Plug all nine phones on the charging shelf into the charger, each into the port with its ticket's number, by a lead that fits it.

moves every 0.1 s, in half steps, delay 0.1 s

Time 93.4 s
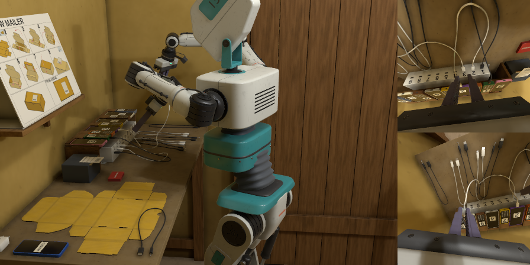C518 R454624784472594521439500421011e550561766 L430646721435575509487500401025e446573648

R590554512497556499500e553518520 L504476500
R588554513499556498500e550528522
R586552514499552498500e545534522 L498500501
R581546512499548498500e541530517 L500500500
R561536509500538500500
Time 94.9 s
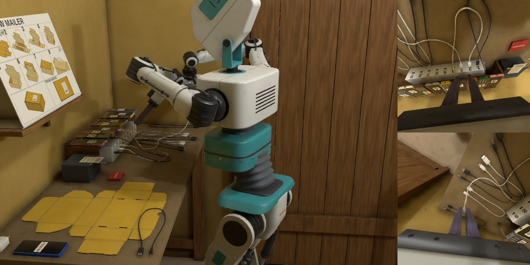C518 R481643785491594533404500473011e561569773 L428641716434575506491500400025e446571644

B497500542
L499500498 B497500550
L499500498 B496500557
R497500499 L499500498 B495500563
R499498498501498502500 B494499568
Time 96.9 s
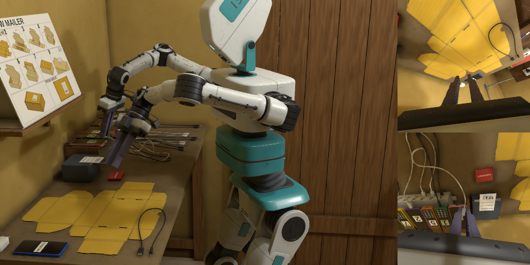C518 R401643674468594511466500406011e459570732 L426641591456575451575500434025e494571563

R501500503 L498500504 B500500508
B500500510
B500500524
R500498496 L502500497 B500500541
B500500553
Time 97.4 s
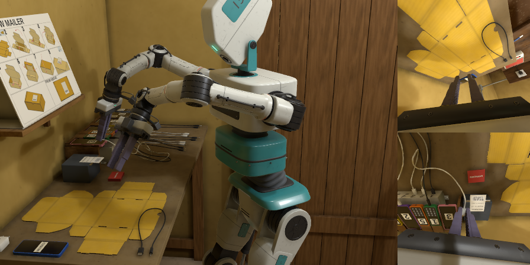C518 R399643662467594508474499403011e451570724 L430641581461575447580500441025e501571559

R499500497 L501500496 B500500556
B500500550
B500500536
L500500503 B500500517
R499500504 L499500504
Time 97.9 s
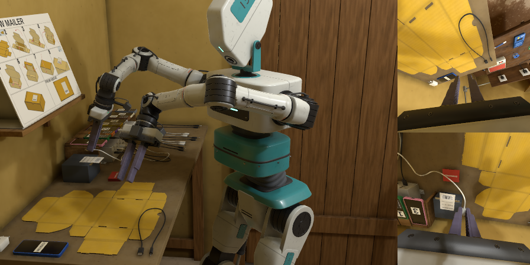C518 R397643637466594504489500401011e440570706 L442641561469575442589500454025e515571551

hold
hold
R501500499
L500500500
hold
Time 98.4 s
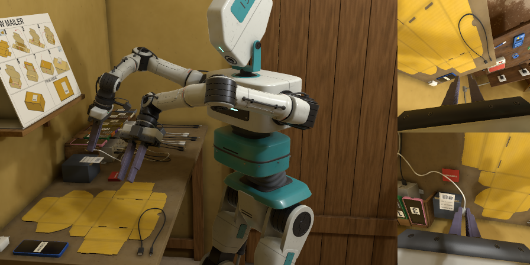C518 R397643638466594503489499401011e440570707 L441641562469575442589500454025e514571551

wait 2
E495501
E474501
E442500
E410500
E389500
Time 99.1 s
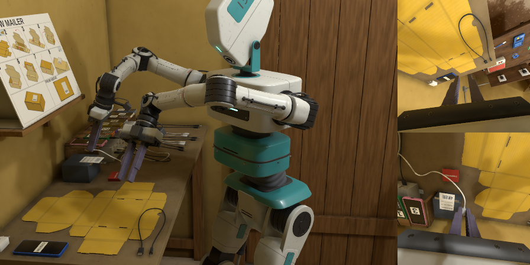C518 R397643638466594503489499401011e440570707 L441641562469575442589500454025e514571551

E385500
E398500
E427500
hold
hold
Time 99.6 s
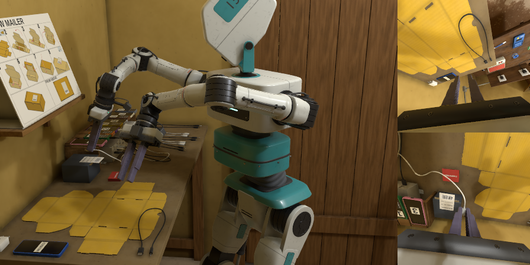C518 R397643638466594503489499401011e440570707 L441641562469575442589500454025e514571551

hold
hold
hold
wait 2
R508500520 L510500484502494498500
R517500542e509524544 L521502464504488498500
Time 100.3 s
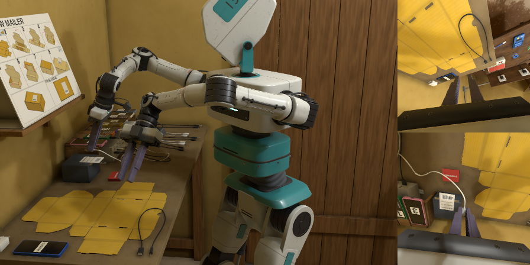C518 R398643639466594503489500401011e440570709 L442641561471576442589500455025e515571550

R527500564e517540566 L531502447508482498500
R535500581e529542578 L539502433510478496500
R537500587e541542587 L541500427510474496500
R537500589502502500500 L541500427512474496500
R537500589 L541502427512474496500
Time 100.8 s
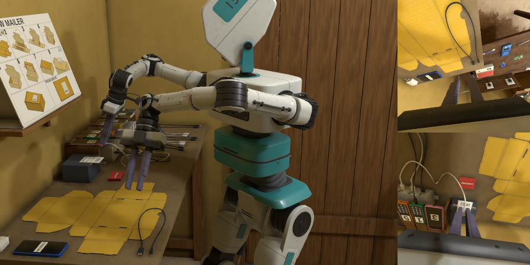C518 R407643661465594503489499401011e450583731 L452642543485582445597501475025e523572538

R537502587502502498500 L541502427510474496500
R531508585 L541502431510474498500e535500465
R521516578 L539502435510476498500e537498467
R501528558 L529502448508482500500
R483536534 L519502464506488500500
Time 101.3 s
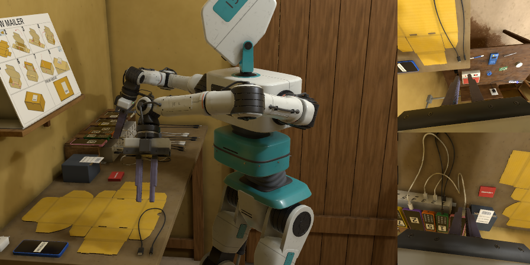C518 R414646681466594503488499401011e465601746 L462642525498587451600500497025e532573528

R476536516502502500500 L508500482
R478528506
R488514502
L500500500
R500500500
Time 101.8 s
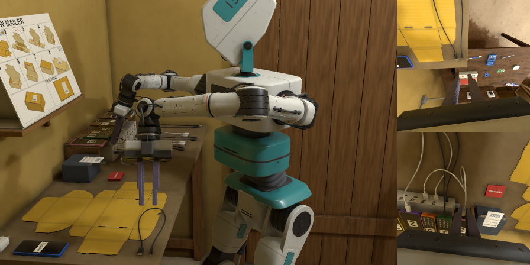C518 R409653684466594504487500401011e466602747 L464642522500588452600500500025e533573527

hold
R498500500
R490500496
R484500494
R484500496
R486500500
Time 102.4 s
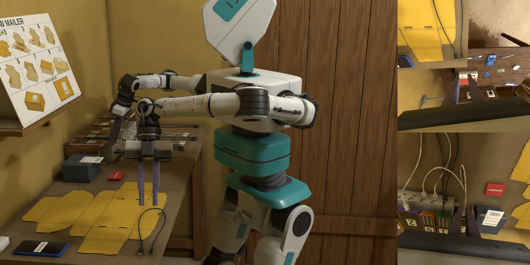C518 R407653683466594504487500401011e464600746 L464642522500588452600500499025e533573527

R488500502500500502500
R486500502500500504500
R486500502
R486500502
hold
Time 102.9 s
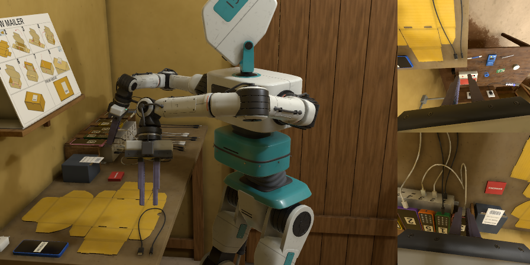C518 R406653683466594504488500401011e464600746 L464642522499588452600500499025e533573527

hold
R482500502500502506500
R476498502502502508500
R472498504502500508500
R470498504500500510500
hold
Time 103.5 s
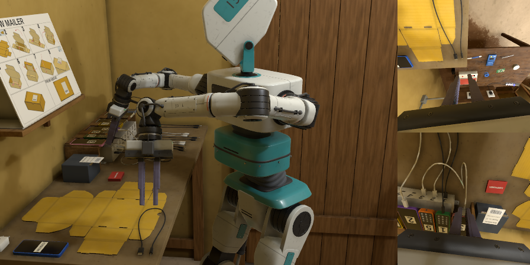C518 R405653683466594505487501401011e463599745 L464642522499588452600500499025e533573527

hold
hold
R474496502
R472496504500500510500
hold
hold
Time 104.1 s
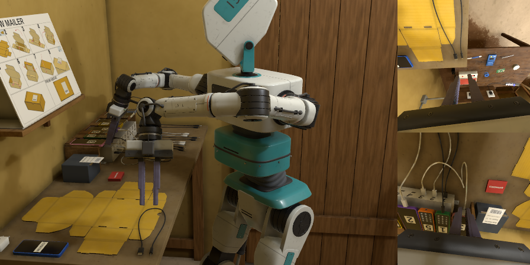C518 R405653683466594504488500401011e463599745 L464642522499588452600500499025e533573527

hold
R484498502500502506500
R496500500500502502510
R498500500500500500509
hold
hold
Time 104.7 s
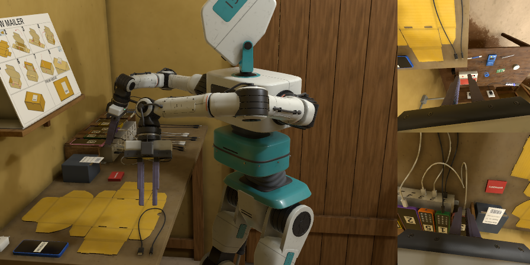C518 R405653683467594504487500401011e463599745 L464642522500588452600500499025e533573527

hold
hold
R502496500 L504498500
R510476496 L518486494
R520458486500496502505 L534468489
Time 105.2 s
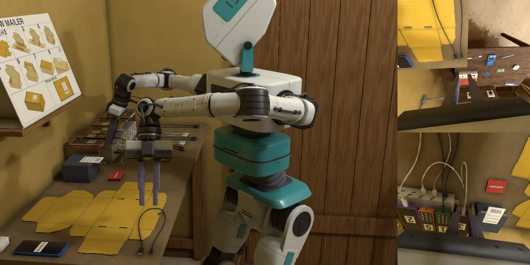C518 R405650683466594504487500401020e463599745 L465641522500588452600500499025e535572526

R531458449500486502500 L552452481
R537468411500476502500 L566440475
R538486389500468504500 L572438471e570466477
R536502381500466504500 L568440473
R536508379500466504500 L554452481500500498500
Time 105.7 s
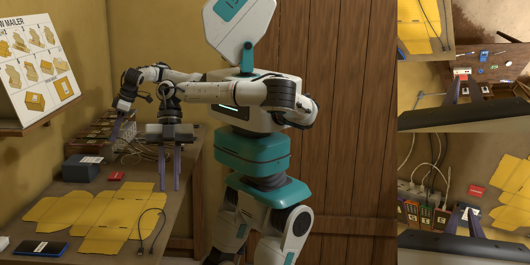C518 R415644656462592496514501401025e452587735 L484624515499588452600501499025e553565519

R536508377498464502500e451440425 L536468489
R534508377496464502500 L518484492
R534506379496464504500
R536506377498464504500
R534506377496464504500e472468402
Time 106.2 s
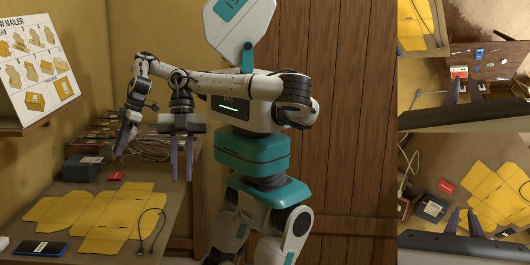C518 R425646622463591482546501411025e440574710 L487621513500588452600500499025e557564518

R534506377496464502500e480474404
R536506377496464502500e484486404
R536506375494464502500e490494404
R536506375494462504500e496500406
R536506377496462504500e500506408
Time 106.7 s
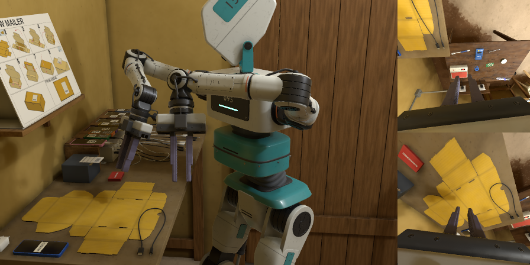C518 R436648588470590468574501432025e436570682 L487621513500588452600500499025e557564518

R536504377494464502500e505508410
R536504377494464502500
R536504377494464502500
R536504377494464502500
R536506377494464502500e525526414
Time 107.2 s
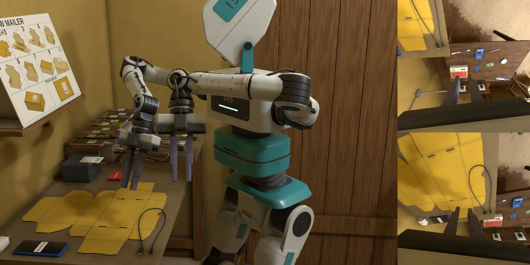C518 R445650557480588457591500458025e439575657 L487621513500588452600500499025e557564518

R536510379494464502500e531530415
R534514381494464502500e533544421
R532530389492462502500e535556425
R530546402492464502500
R517550436494474502500
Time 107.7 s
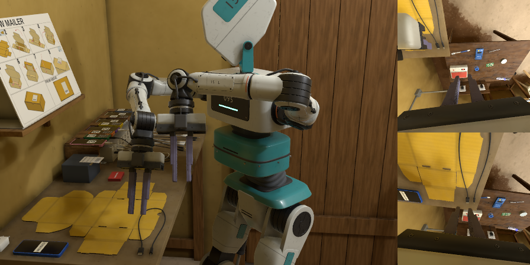C518 R456657526496586450600499492025e449587634 L487621513500588452600500499025e557563518

R507542466496482502500
R498524486
hold
hold
hold
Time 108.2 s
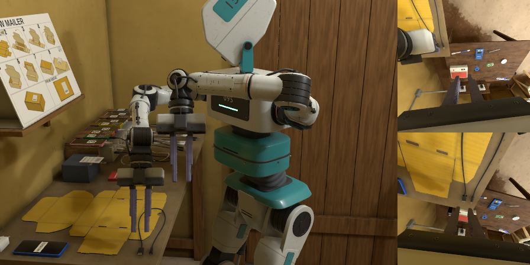C518 R457663522500585448600500500025e451593631 L487621513500588452600500499025e557563518

hold
hold
R498500500 L500500498
hold
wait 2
R498520502
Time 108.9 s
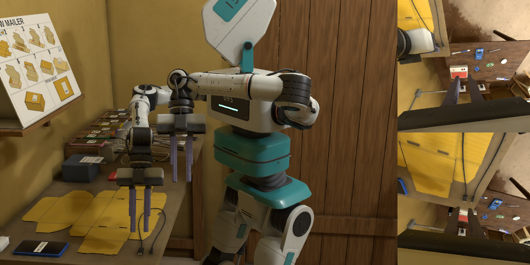C518 R456663522500585448600500499025e451593631 L487621513500588452600500499025e557564518

R498542504
R498554504 L500500500
R498556502
R500546502500498500500
R500530500e504510498
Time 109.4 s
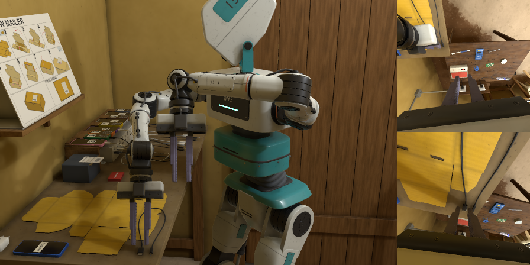C518 R456676522500585448600500500025e451601631 L487621513500588452600500499025e557564518

R500514500
R500504500
R500504500500500500475
hold
hold
hold
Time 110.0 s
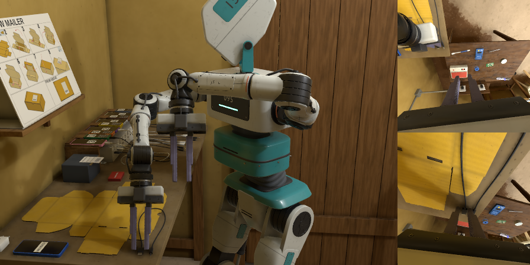C518 R456677522500585448600500501015e451601630 L487621513500588452600500499025e557563518

hold
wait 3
R498478500500502500500
R494450502500504500500 L498504500
R470436507500510500500 L486520506
R442446517500518500500 L472544512
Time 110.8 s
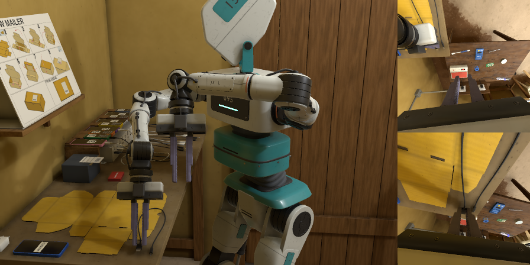C518 R455670523499585448600500498015e450596632 L487622513500588452600500499025e556564518

R418466523500524498500 L458570515
R404486526500526498500e482486526 L448584519
R400496528500526500500 L444590521e438534517
R398498528500528502500 L446592521
R397498530500528502500 L448592519500500502500
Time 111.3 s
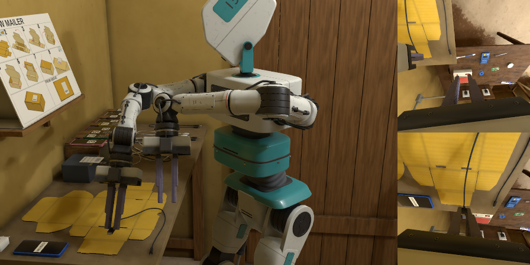C518 R430664530487585449597500475015e445593638 L474643518500588452600499499025e540574522

R402500528500526500500 L452590517
R422500523500520500500 L464572515500500502500
R448500517500514500500 L478550510
R474500508 L490524504e488508508
R492500502502502502500 L496508502
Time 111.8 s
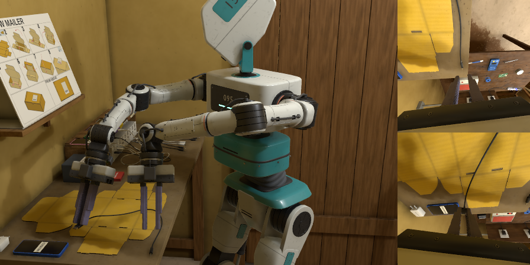C518 R409663536478585453590499457015e444595640 L464663522500588452600500500025e530583526

hold
hold
hold
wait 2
R502500498
hold
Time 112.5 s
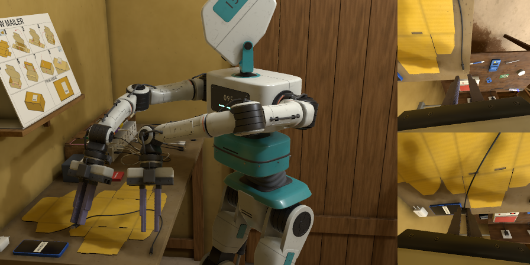C518 R409664536477585453590501457015e444595640 L464663522500588452600500500025e531583526

hold
hold
L500520498
L502542496500502500500
L502554496
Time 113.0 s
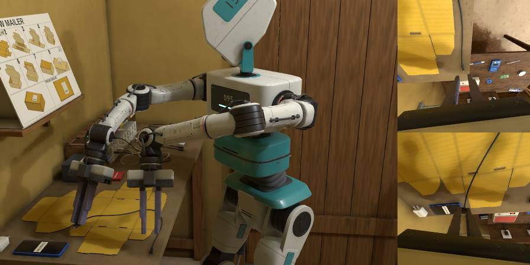C518 R409664536477585453590500457015e444595639 L464667522500588452600500499025e530586526

L500554498
L498544500
L500530500
L500516500
hold
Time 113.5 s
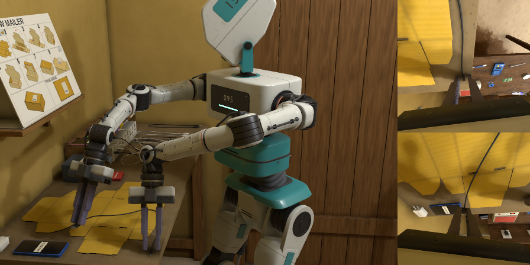C518 R409664536477585453590500457015e444595639 L464677522499588452600500499025e529591526

hold
L500502502500502500475
hold
L500504500502500500500
hold
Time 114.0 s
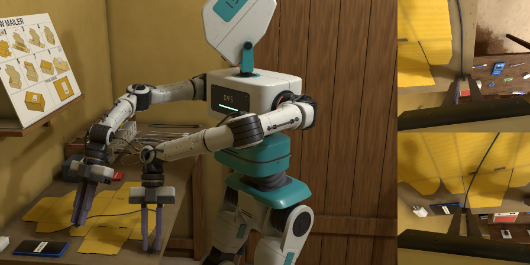C518 R409663536477585453590500457015e444595639 L464677522499588452600500498008e529591526

hold
hold
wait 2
R500480504 L500480500e502480500
R502458508 L500454500500502500500
R504438512e494456520 L502426504500506500500
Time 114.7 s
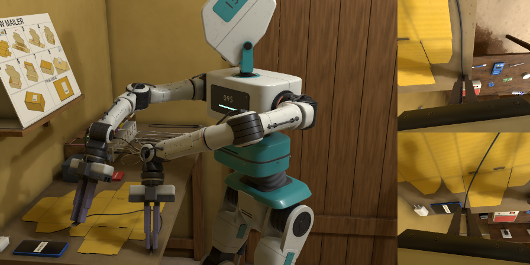C518 R409659537477585453590501456015e443592641 L464673522499588452600500498008e530588526

R506426514500502500500e494452520 L504410510500510500500
R506416516e494456522 L506402510500514500500
R506416518500502498500e496456522 L508404512500518498500
R506416520e498454524 L508406514500518498500
R510418524 L508404514500518500500
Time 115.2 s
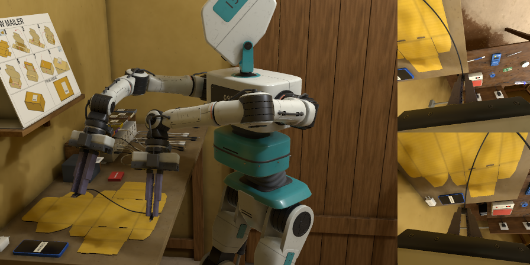C518 R411637542477585453589500455015e442579647 L466647525492588453599500484008e537574524

R511424534500502500500 L510404516500520500500
R513432544 L512408518500520498500
R517442554 L518414528498520498500e530456504
R521456564500502500500e489466566 L525424538498520500500e532458505
R523474570e489472572 L537444553500520500500e532468501
